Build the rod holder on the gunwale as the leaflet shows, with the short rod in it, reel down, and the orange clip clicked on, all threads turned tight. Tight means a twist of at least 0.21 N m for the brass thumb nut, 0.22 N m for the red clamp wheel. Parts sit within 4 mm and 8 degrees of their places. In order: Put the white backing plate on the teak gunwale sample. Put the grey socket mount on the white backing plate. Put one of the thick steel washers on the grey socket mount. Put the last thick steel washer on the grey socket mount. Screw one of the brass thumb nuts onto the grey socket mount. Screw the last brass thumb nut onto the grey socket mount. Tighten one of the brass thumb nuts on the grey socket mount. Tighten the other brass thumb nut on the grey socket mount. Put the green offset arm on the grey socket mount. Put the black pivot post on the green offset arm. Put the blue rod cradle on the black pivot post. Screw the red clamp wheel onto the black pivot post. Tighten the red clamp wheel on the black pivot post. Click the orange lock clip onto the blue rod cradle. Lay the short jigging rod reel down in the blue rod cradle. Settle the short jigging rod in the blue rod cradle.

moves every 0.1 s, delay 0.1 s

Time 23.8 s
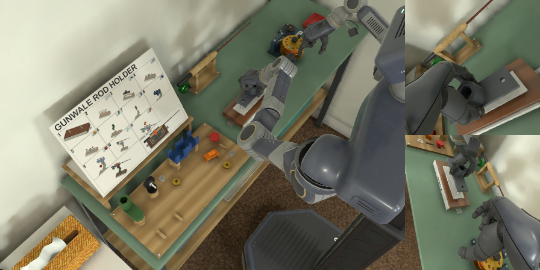C557 R604771519500600500400500492042t515508625i515586626m506543575r490540566l479539560e678739469 L549795492500600499577500436042t515483624i523426625m506427625r490457556l478458550e541744401

hold
L499500497501500500500
hold
hold
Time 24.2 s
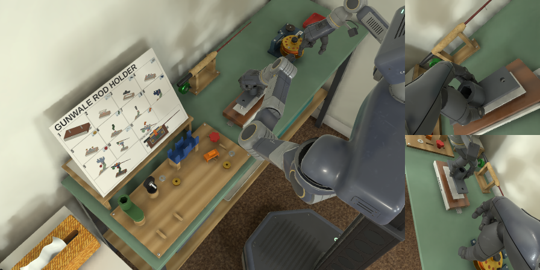C557 R604771519500600500400500492042t515508625i515586626m506543575r490540566l479539560e678740469 L548796492500600500577500436042t515483624i523426625m506427625r490457556l478458550e541744400

L500499499
L499501499501501500500
L499503498502502499500
L499504498t502468491m500516496
L499504498
